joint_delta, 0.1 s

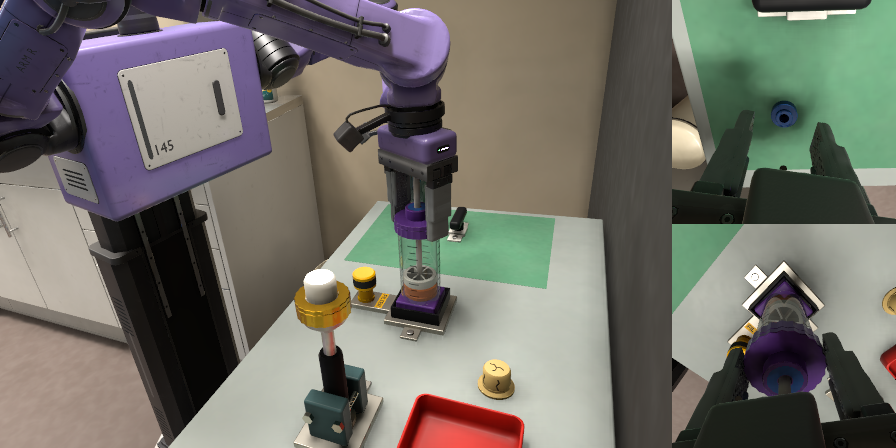R joints 127 -6 46 76 123 76 143, 510 46 149, 0 0 -100, 94 -35 0, 63. L joints 133 78 32 135 -71 -87 80, 355 286 45, 1 0 -100, 2 -100 0, 49. Torso joints 726. Base. Camera 798 -452 436, -59 68 -44, 79 61 -11

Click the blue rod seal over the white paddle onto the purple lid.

R503501499504502498512496 L500501500501500499501500 B500500500
